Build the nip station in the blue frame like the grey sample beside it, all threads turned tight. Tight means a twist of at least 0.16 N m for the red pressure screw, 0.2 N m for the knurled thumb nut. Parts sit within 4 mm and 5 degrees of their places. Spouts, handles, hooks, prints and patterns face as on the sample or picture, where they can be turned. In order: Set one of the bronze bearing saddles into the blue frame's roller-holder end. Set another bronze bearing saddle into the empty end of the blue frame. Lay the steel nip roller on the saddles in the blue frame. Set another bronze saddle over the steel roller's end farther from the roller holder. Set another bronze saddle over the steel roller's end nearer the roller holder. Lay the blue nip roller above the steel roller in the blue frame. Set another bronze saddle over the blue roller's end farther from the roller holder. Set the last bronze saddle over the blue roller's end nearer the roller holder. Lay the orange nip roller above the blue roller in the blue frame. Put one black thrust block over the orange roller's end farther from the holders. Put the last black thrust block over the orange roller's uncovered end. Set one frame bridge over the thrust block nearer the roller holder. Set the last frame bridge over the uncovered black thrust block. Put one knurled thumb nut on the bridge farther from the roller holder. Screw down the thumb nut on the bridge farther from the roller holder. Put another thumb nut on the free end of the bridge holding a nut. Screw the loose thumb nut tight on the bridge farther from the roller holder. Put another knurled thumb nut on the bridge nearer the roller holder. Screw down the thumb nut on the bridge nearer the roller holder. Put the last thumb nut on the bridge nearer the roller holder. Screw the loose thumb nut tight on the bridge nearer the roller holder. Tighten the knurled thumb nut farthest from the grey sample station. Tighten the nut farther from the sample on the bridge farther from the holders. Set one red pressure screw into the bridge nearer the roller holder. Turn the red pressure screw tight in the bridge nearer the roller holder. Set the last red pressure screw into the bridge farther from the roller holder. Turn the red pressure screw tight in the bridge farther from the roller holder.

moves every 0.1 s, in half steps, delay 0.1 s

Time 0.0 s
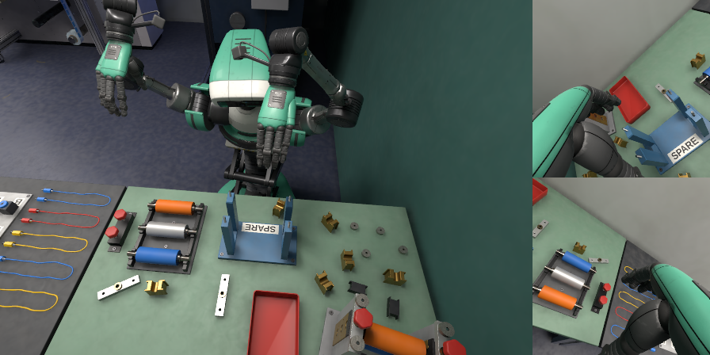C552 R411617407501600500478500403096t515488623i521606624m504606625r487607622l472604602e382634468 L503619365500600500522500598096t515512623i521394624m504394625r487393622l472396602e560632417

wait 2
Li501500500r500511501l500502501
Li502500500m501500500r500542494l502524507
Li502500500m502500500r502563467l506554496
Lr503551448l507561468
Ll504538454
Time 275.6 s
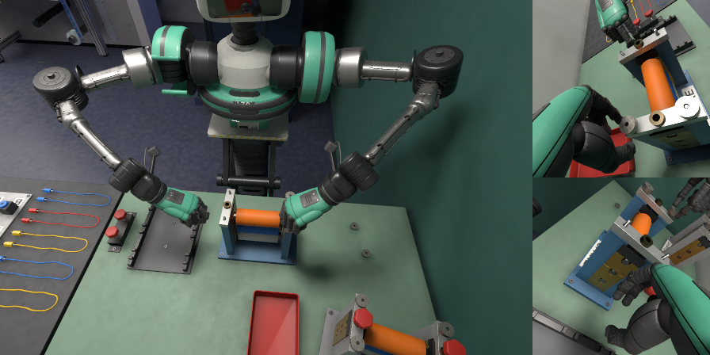C552 R448674349500600501600500490034t515522624i524571625m506571625r490540566l479539560e367611406 L519658339500600500599501516016t515471624i513423627m507456574r490460566l479461560e601590399

L467498471
L496502428i500501500
L528504440t498499500
L549502474t493495500
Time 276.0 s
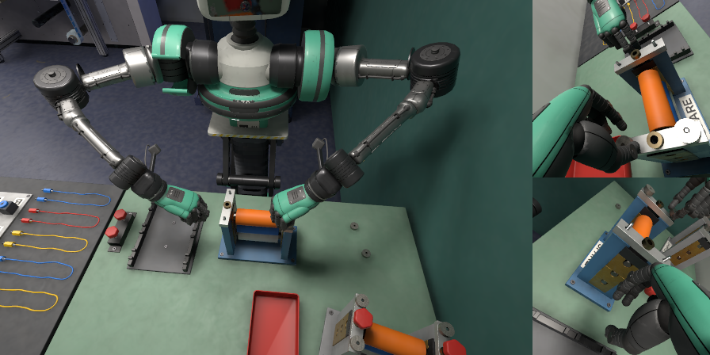C552 R448673350500600500600500491034t515522624i524571625m506571625r490540566l479539560e367611406 L514658337501600501599499516014t525476625i515437625m507456574r490460566l479461560e596588393

L533502529t494494499i500499500
L504498572t498498500
L470498569
L451500532i502515498
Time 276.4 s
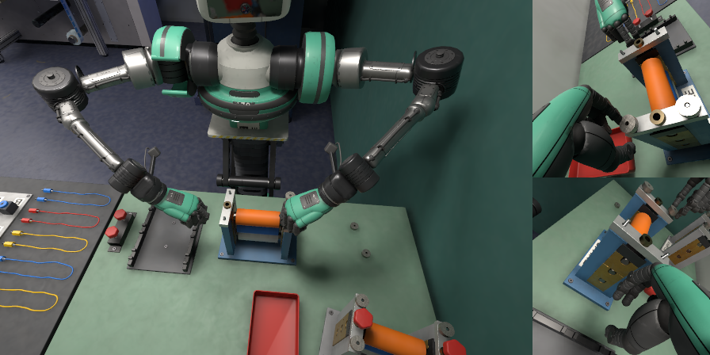C552 R449674348500600501600500490034t515522624i524571625m506571625r490540566l479539560e367611406 L520659336499600499599501517014t515471624i514427627m507456574r490460566l479461560e601591398

L468498473t501500500
L497502426i500501500
L528502437t499500500
L549502471t493496499
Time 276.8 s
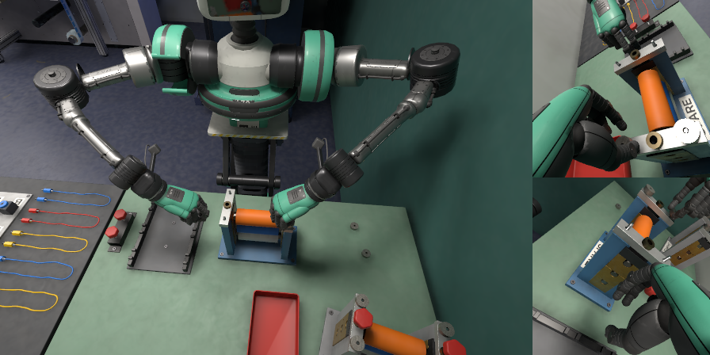C552 R448673350500600500600500491034t515522624i524571625m506571625r490540566l479539560e367611406 L514658337501600501599499516013t526475625i515437625m507456574r490460566l479461560e596588393

L533502529t493494499
L503498574t498498500
L470498569
L454498532i502514498
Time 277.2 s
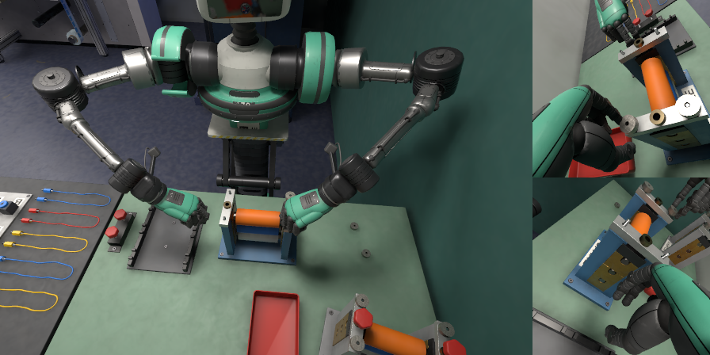C552 R448674348500600501600500490034t515522624i524571625m506571625r490540566l479539560e367611406 L519659338499600500599501517015t515470624i513424627m507456574r490460566l479461560e601591398

L468498473
L496502428t500501500i500501500
L528504437i500499500
L549502471t490496499
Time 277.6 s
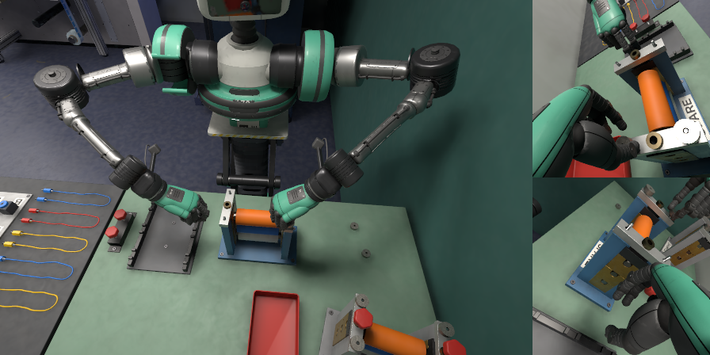C552 R448673350500600500600500491034t515522624i524571625m506571625r490540566l479539560e367611406 L513658337501600501599499516013t526475625i515437625m507456574r490460566l479461560e596589393

L533502529t494494498
L503498574t499498499
L470498569
L454498532i502514498
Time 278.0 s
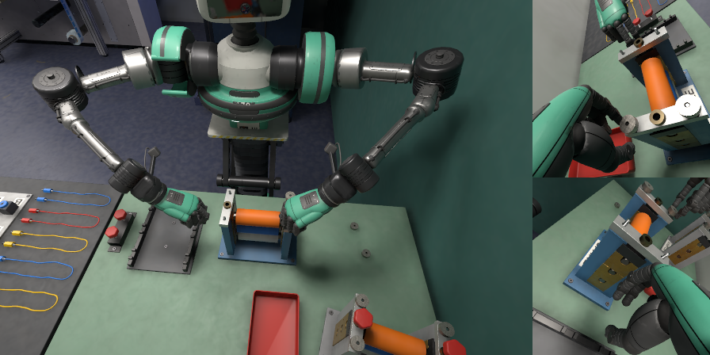C552 R448674348500600501600500490034t515522624i524571625m506571625r490540566l479539560e367611406 L519659338499600500599501517015t514470624i513424627m507456574r490460566l479461560e601591398

L468498473
L496502428i500501500
L528504437
L549502471t493496500e514502517
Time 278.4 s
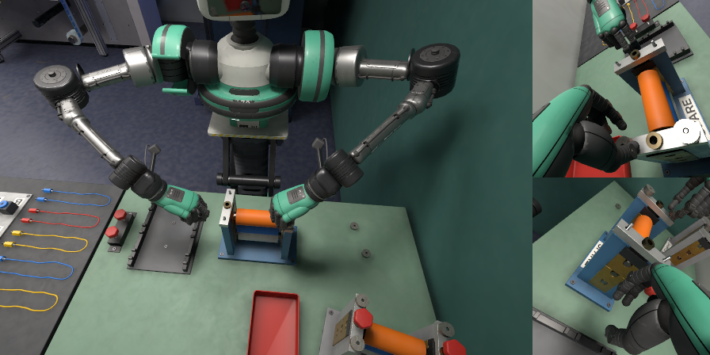C552 R448673350500600500600500491034t515522624i524571625m506571625r490540566l479539560e367611406 L514659337501600501599499516014t526475625i515437625m507456574r490460566l479461560e597589393

L533502529t494494499e525496538
L503498574t498498500
L470498569
L454498532i502514498
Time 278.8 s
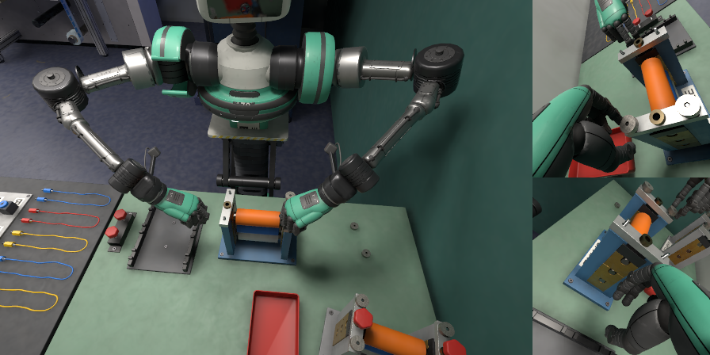C552 R448674348500600501600500490034t515522624i524571625m506571625r490540566l479539560e367611406 L519659338499600500599501517015t515470624i513424627m507456574r490460566l479461560e601589398

L467498471
L497502426i500501500
L530504438t499500500
L549502471t493496499
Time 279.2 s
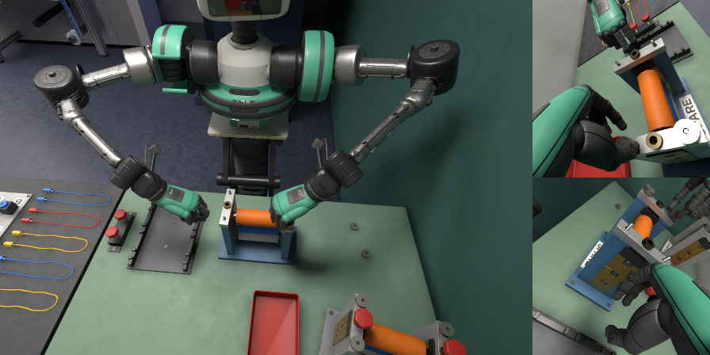C552 R448673350500600500600500491034t515522624i524571625m506571625r490540566l479539560e367611406 L514659337501600501599499516013t526475625i515437625m507456574r490460566l479461560e596587393

L533502529t494494499
L503498574t498498500
L470498569
L454500532i502514498
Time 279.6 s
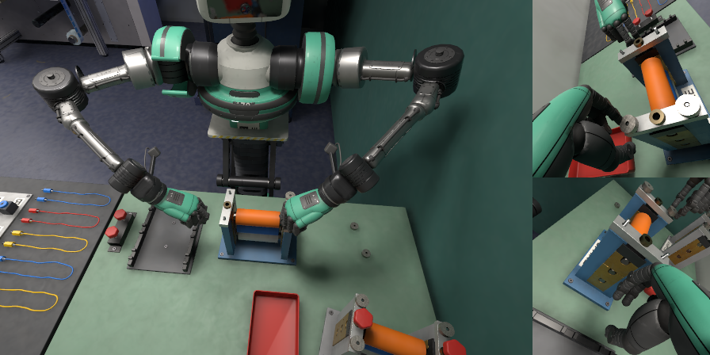C552 R448674348500600501600500490034t515522624i524571625m506571625r490540566l479539560e367611406 L519659338499600500599501517015t515470624i513424627m507456574r490460566l479461560e601589398

L467498471
L497502426t500501500i500501500
L528502437i500499500
L549502471t490495499
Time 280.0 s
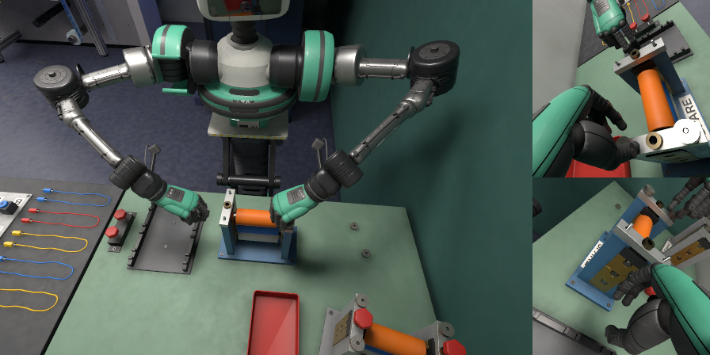C552 R448673350500600500600500491034t515522624i524571625m506571625r490540566l479539560e367611406 L513659339500600501599499516010t521472625i515437625m507456574r490460566l479461560e596587393

L533502529t494494498
L503498574t499498499
L470498569
L454500532i502514498
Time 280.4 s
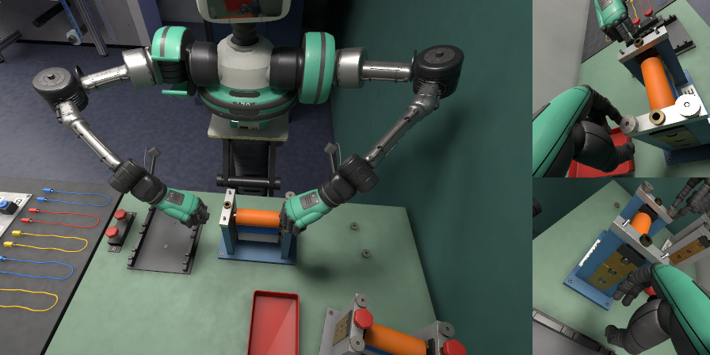C552 R448674348500600501600500490034t515522624i524571625m506571625r490540566l479539560e367611406 L519659338499600500599501516015t514470624i513424627m507456574r490460566l479461560e601590398

L468498473
L497502426i500501500
L528502437
L549502471t493496500
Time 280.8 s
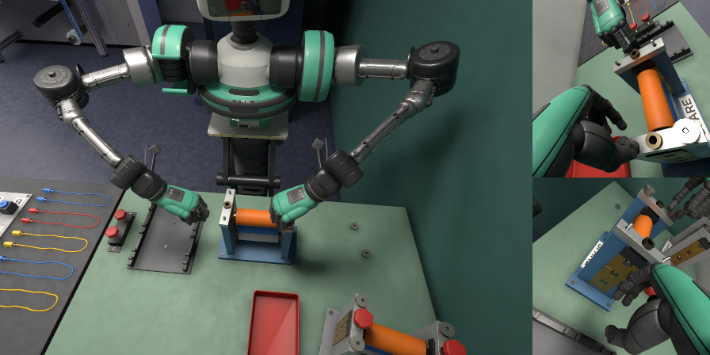C552 R448673350500600500600500491034t515522624i524571625m506571625r490540566l479539560e367611406 L514659337501600501599499516013t526475625i515437625m507456574r490460566l479461560e596588393

L533502529t494494499
L503498574t498498500
L470498569
L454500532i502514498
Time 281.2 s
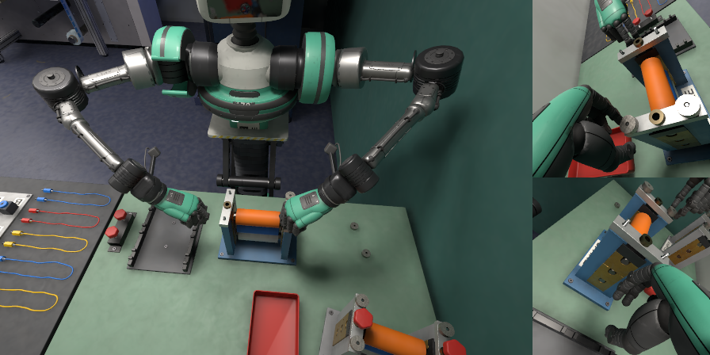C552 R448674348500600501600500490034t515522624i524571625m506571625r490540566l479539560e367611406 L519659338499600500599501516015t515470624i513424627m507456574r490460566l479461560e601590398

L468498473t500501500
L497502426i500501500
L524502436t499500500
L539500470t493496499
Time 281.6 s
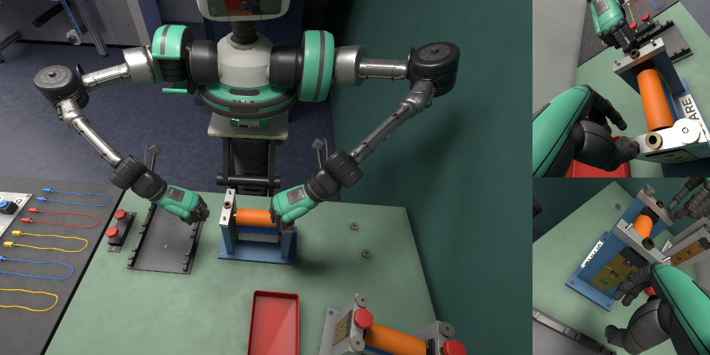C552 R448673350500600500600500491034t515522624i524571625m506571625r490540566l479539560e367611406 L514659337501600501599499516013t526475625i515437625m507456574r490460566l479461560e596588393

L525502527t492493499
L500500571t498498500
L475498566
L464498530i501509498
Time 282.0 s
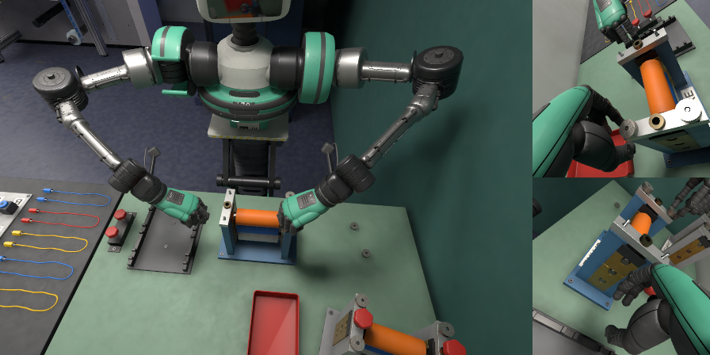C552 R448674348500600501600500490034t515522624i524571625m506571625r490540566l479539560e367611406 L518659339500600500599500516013t515470624i514428627m507456574r490460566l479461560e600590397

L481498473
L512502431i500501500
L520502438i500499501
L510500467t493496499
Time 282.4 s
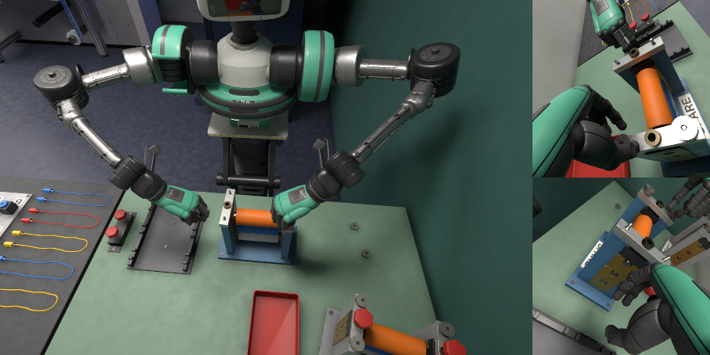C552 R448673350500600500600500491034t515522624i524571625m506571625r490540566l479539560e367611406 L515659337501600501599499516013t522474625i515437625m507456574r490460566l479461560e597589394

Lt497497499
hold
Lt500500499
Lt501500500
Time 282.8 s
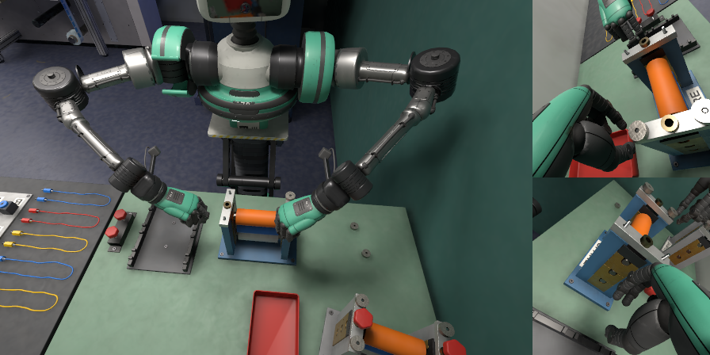C552 R448674349500600500600500490034t515522624i524571625m506571625r490540566l479539560e367611406 L516659333500600500599500516009t515470624i515436626m507456574r490460566l479461560e596589392

L503500503t501504500i500497499
L508500509t500506500i500495499
L507500519i500495500
L502500525
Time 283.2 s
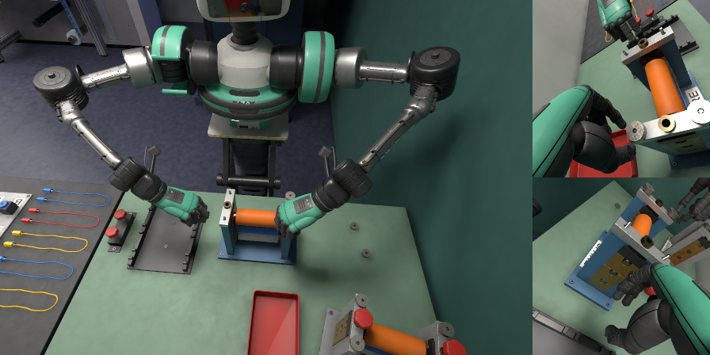C552 R448674349500600500600500490034t515522624i524571625m506571625r490540566l479539560e367611406 L517659334500600500599500516013t515473624i515434625m507456574r490460566l479461560e597589393

L498500524
L498500514
L499500504
hold
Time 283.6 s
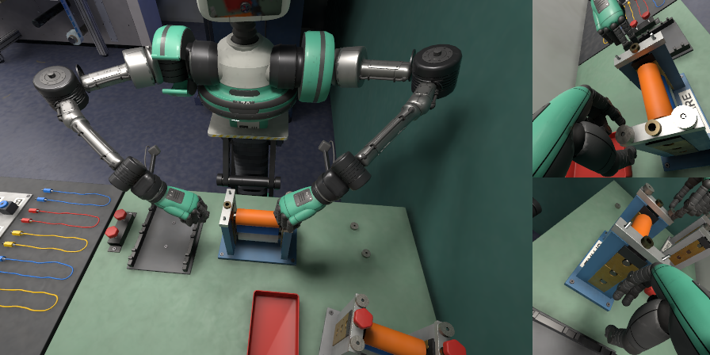C552 R448674349500600500600500490034t515522624i524571625m506571625r490540566l479539560e367611406 L517659338500600500599500516018t515476624i515430626m507456574r490460566l479461560e599590396

hold
L500500500t500496501i500505500
L500500500500502500500t500491501i500511500
Lt500488500i500512500
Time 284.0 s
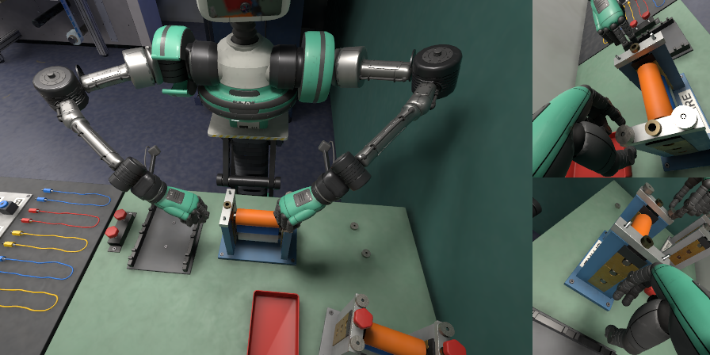C552 R448674349500600500600500490034t515522624i524571625m506571625r490540566l479539560e367611406 L517660338500600500599500516018t515476624i515430626m507456574r490460566l479461560e599590396

L500500500500504500500t500497499i500505498
L501502498500506500500t502488495i503515494m500500498r500500498l500500498
L501502498500508500500t503476490i505526489m500500497r500500497
L501500498500514500500t504470487i506531486m500500497l501500497
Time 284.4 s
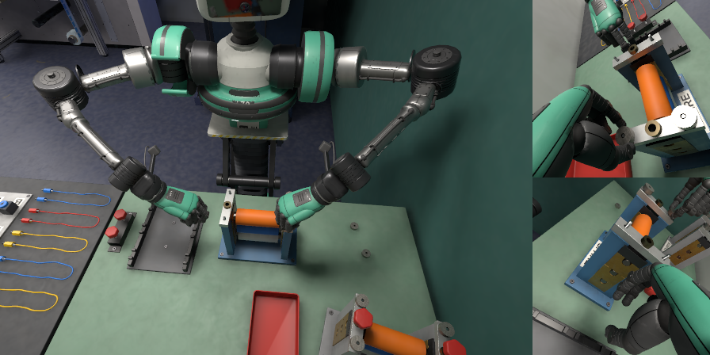C552 R448674349500600500600500490034t515522624i524571625m506571625r490540566l479539560e367611406 L516660338500600500599500513010t515471624i515434626m507456574r490460566l479461559e599590395

L503498500500520500500i505531486m500500497r500500497
L501498498500526500500t503470487i505533485m500500497r500500497l501499498
L501498498500530500500m500500497r500500497l500500498e484498481
L501498498500530500500t501474489i506530487m500500497r500500497l500500498
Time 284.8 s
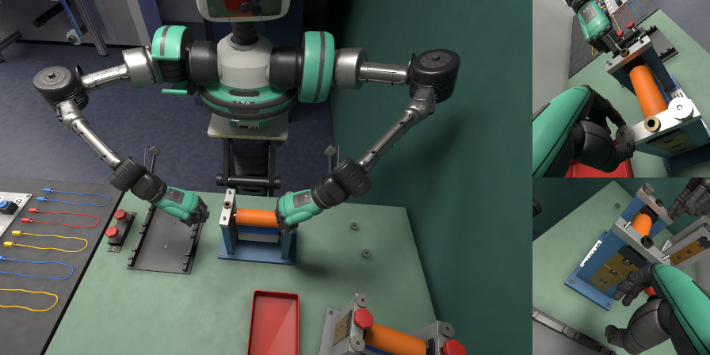C552 R448674349500600500600500490034t515522624i524571625m506571625r490540566l479539560e367611406 L516660338500600500600500498008t517469624i515435625m507456570r490460562l479460556e597591392

L501498498500528500500t499479492i505526490m500500497r500500497l500500498e482492481
L501498498500518500500t497475490i505529488m500500497l500499498
Lt497473489i506532486m500500497r500499497l500499498
Lt497471487i502534484m500500497l500499498
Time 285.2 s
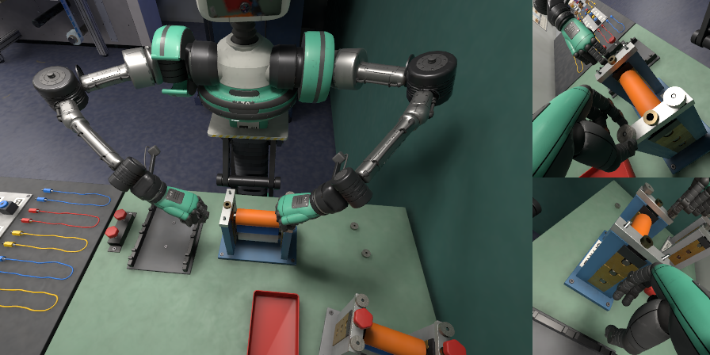C552 R448674349500600500600500490034t515522624i524571625m506571625r490540566l479539560e367611406 L516660337500600500598500480008t520468624i519435626m507456566r490460559l479460553e594590389

Lm500499498
L501498498500502500500m500499498r499499499l500499499
L501498498500514500500
L500498500498526499500
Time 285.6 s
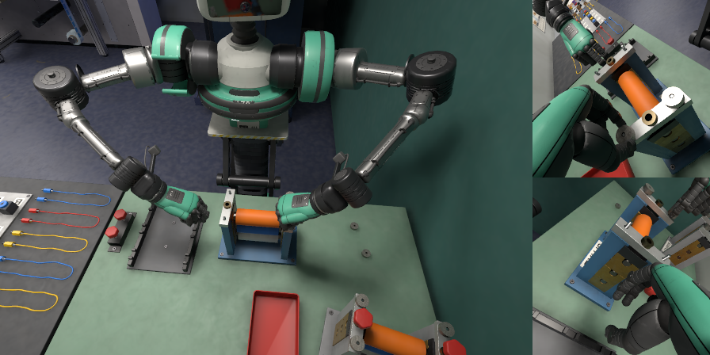C552 R448674349500600500600500490034t515522624i524571625m506571625r490540566l479539560e367611406 L516660338500600501598501479008t518468624i515435625m507455563r490459557l478459552e594590389

L500498500498532499500t498471488r500498499
L500498500500532500500
L499498502500520500500
Lt494471487
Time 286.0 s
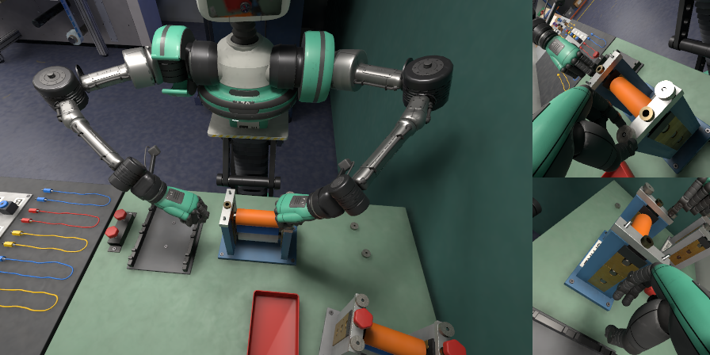C552 R448674349500600500600500490034t515522624i524571625m506571625r490540566l479539560e367611406 L516660337500600500591500458008t520468624i515435625m507455562r490457556l478458551e590591385

hold
hold
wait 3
Lt492471487
hold
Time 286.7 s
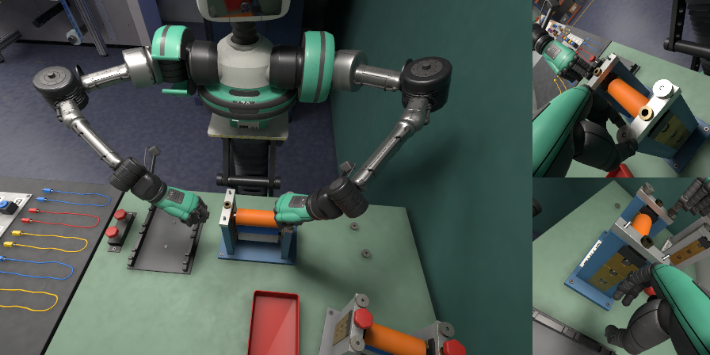C552 R448674349500600500600500490034t515522624i524571625m506571625r490540566l479539560e367611406 L516660337500600500590500456008t520468624i515436625m507455562r490457556l478458551e590591384

hold
L499498502500512500500
L499498502500522500500
L500498500500526500500
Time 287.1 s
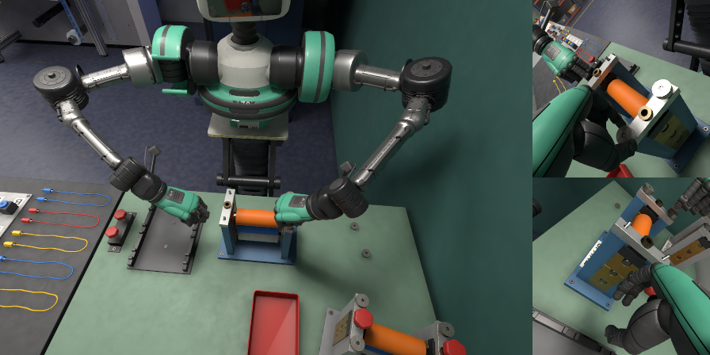C552 R449674349500600500600500490034t515522624i524571625m506571625r490540566l479539560e367611406 L516660338500600500589500454008t519469624i515436625m507455562r490457556l478458551e589591384

L497498500500524500500t492471487i506534484
L497498500500516500500
hold
hold
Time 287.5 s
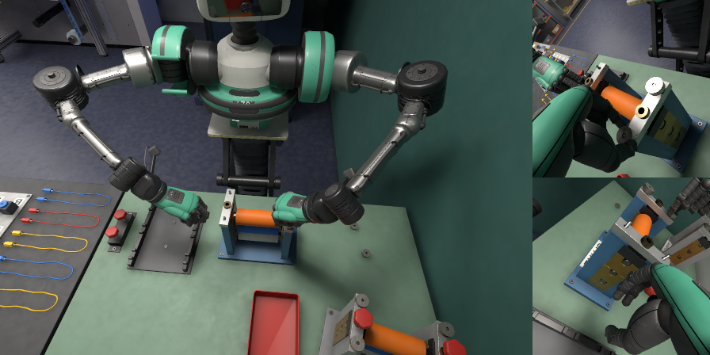C552 R449674349500600500600500490034t515522624i524571625m506571625r490540566l479539560e367611406 L516660338500600500581501441009t519469624i515436625m507455562r490457556l478458551e586592381

hold
Lt491470487
R493500502 Lt495485495i503518494
R483500501 Lt501500500i500501500
R462500501 Lt500501500i500499500
R438500502 L500496500t499501500i500498500
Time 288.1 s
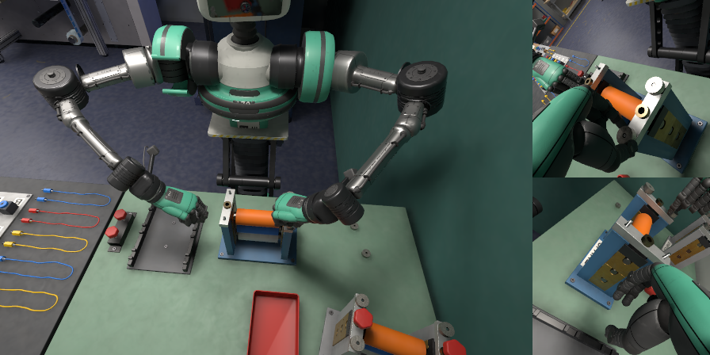C552 R447674349500600500600500490034t515522624i524571625m506571625r490540566l479539560e367611407 L516660337499600500580501441010t520470624i515435625m507455562r490457556l478458551e586592381

R418502503 L502494501t498501500i500498500
R404502504500498500500 L499490502t499502500i500498500
R402502503 L499478502t499506500i501495500m500501502r500501501l500501501
R411502502 L500462500500502500500t497510500i500492500m500501506r500501502l500500503
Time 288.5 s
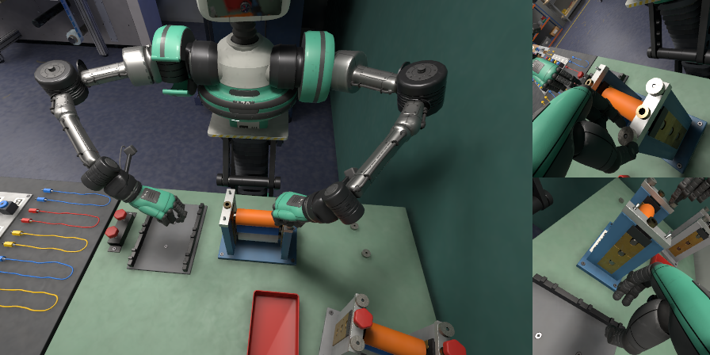C552 R433674350500600500600500491034t515522624i524571625m506571625r490540566l479539560e362612417 L516659338500600500580501440013t519472624i515433626m507455562r490457556l478458551e586591381

R431500501 L518462507500510500500m499501508r500502506l500501504
R455500500 L548482521500522500500t497505500m499501507r500501504l501503504
R477500502 L573496532500532500500m500500506r500503504l501502505e527496526
L585502536500536500500m500500504r500502503e529490533
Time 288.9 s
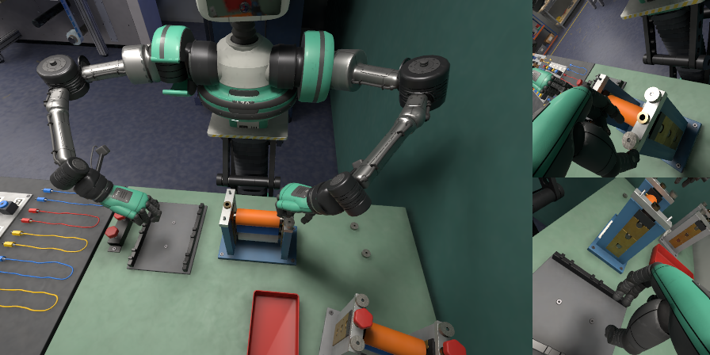C552 R415674350500600500600500491034t515522624i524571625m506571625r490540566l479539560e360613424 L519652339500600500577500436025t517481624i515425626m506457569r490459560l478459554e588590384

R500498500 L588514539501534498500r500501503
L588532539501530498500l500500502e535510536
L585550536501524498500r500500502e534510537
L579562534500518497500r500500502e531514535
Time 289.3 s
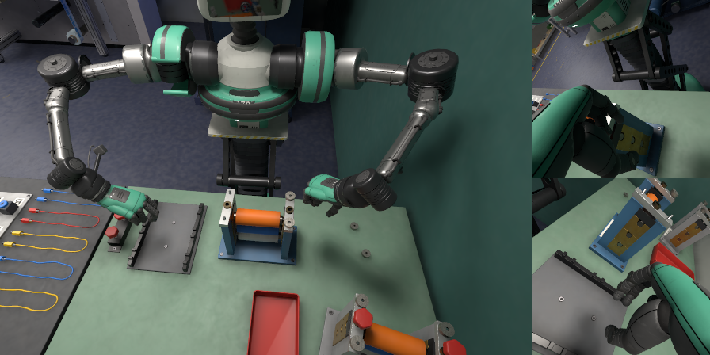C552 R414674350500600500600500491034t515522624i524571625m506571625r490540566l479539560e360613424 L539655347499600500556500417027t515482624i515424626m506457574r490461564l479461559e596590391

L575572533500514497500r500499501e525512529
L569576530501510498500r500499501e522518524
R500500500 L565578529500508500500e520526520
L562582530500506500500e512516513
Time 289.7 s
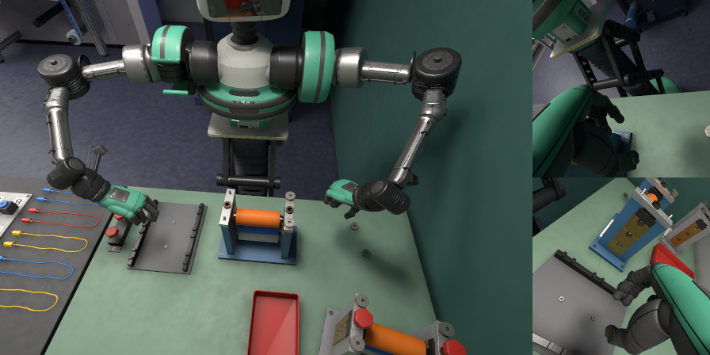C552 R414674350499600500600501491034t515522624i524571625m506571625r490540566l479539560e360613424 L556670354500600500547500412027t515482624i515424626m506457574r490460566l478461560e602593398

L560584528501506498500
L560582525
L554578526498502499500e503514500
L545570521498502499500e498510493
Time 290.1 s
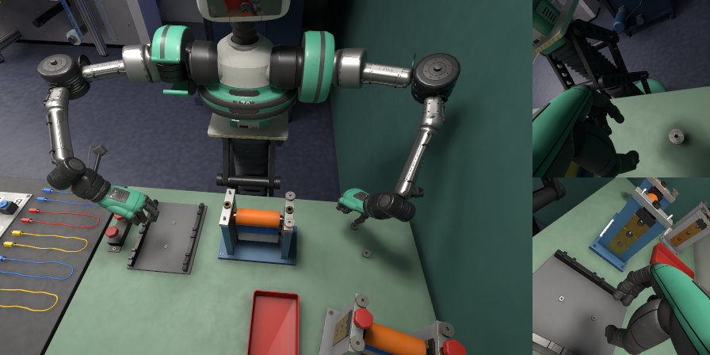C552 R414674350499600500600501491034t515522624i524571625m506571625r490540566l479539560e360613424 L569688360500600501544501410027t515482624i515424626m506457574r490460566l478461560e604598401

L535554514498502499500e500514494
L525536511e501512498
L516520506
L506508502
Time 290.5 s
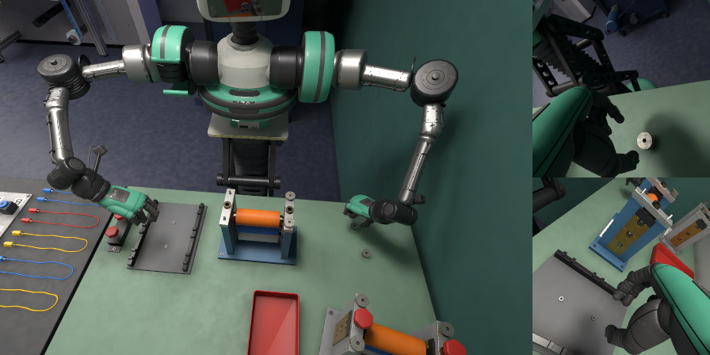C552 R414674350499600500600501491034t515522624i524571625m506571625r490540566l479539560e360613424 L577701364500600500542500409027t515482624i515424626m506457574r490460566l478461560e604600400

hold
hold
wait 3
L498500499
hold
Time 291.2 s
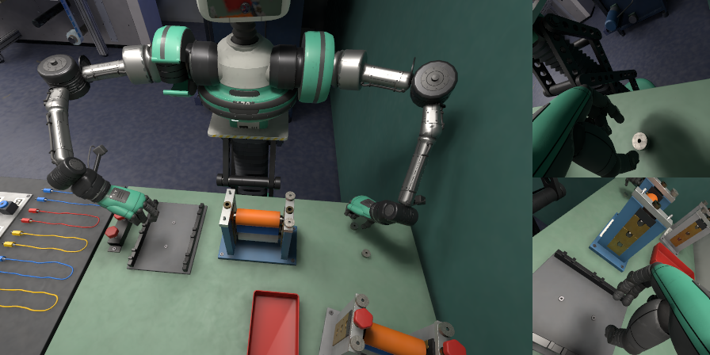C552 R414674350499600500600501491034t515522624i524571625m506571625r490540566l479539560e360613424 L578702364500600500542500409027t515482624i515424626m506457574r490460566l478461560e604601400

hold
hold
L503510500
L504522501
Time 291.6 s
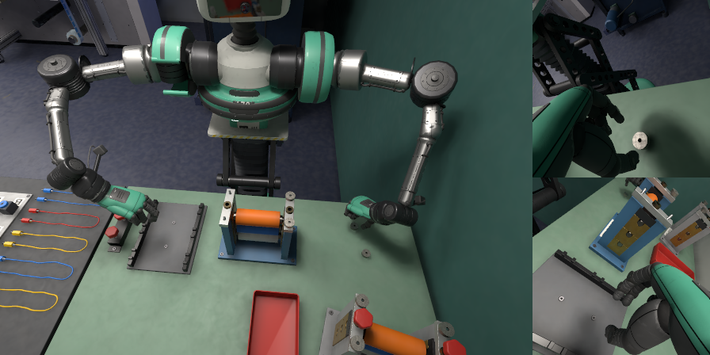C552 R414674350499600500600501491034t515522624i524571625m506571625r490540566l479539560e360613424 L578702364500600500542500409027t515482624i515424626m506457574r490460566l478461560e604601399

L506534500
L504542498500502500500t500497500i500503500e484508473
L500538500i501504500e475500462
L500526500t500493499i501508499m500500498r500500498l501500498e476492469
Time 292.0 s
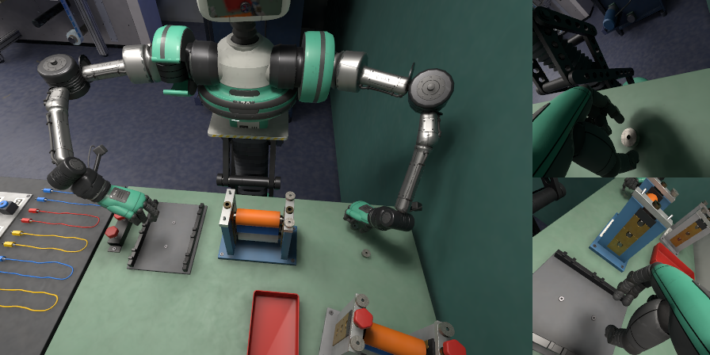C552 R414674350499600500600501491034t515522624i524571625m506571625r490540566l479539560e360613424 L579710364500600500542500409025t515481624i515426626m506457574r490460566l478461560e602603395

L500514500t499500500i500502500m500499500r499500500l501500500e484494481
Re500492497 Lt499500500i499499500m500500501r500500501
Lr500500501l500500501
L502498501t500498500i499503500
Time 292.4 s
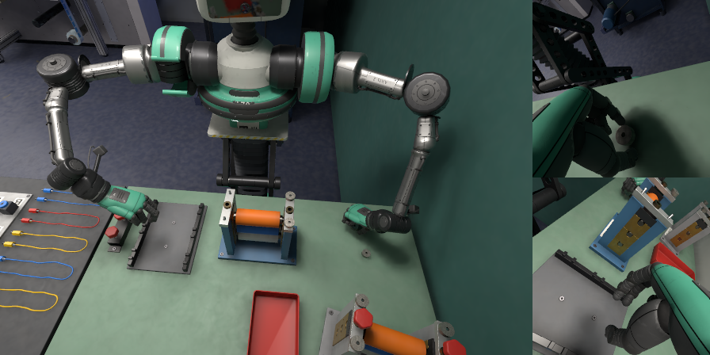C552 R414674350500600500600500491034t515522624i524571625m506571625r490540566l479539560e360612424 L579713364500600500542500409021t515479624i515428626m506457574r490460566l479461560e598602391

Lt500493500i500510500
Lt500491500i500509500
Lt501495500i501505499m500500499r500500499l500500499
Lt501491498i501508497m500500497r500500497l500500497
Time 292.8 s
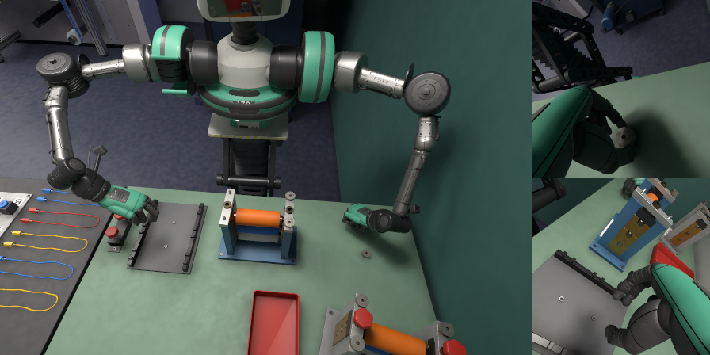C552 R414674350500600500600500491034t515522624i524571625m506571625r490540566l479539560e360612424 L579713364500600500542500409012t515473624i515435626m506457574r490460566l479461560e598601391

Lt501489497i502511496l501500497
Li501510497m500500497r500500497
Lm500500497r500500497l501499497
Lm500500497
